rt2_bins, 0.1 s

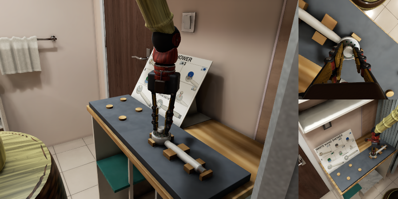R 536 73 89, -2 -1 -100, -59 81 0, 26. Camera 134 -407 422, 55 75 -36, 81 -58 2

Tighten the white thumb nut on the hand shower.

0 128 128 128 127 129 133 175
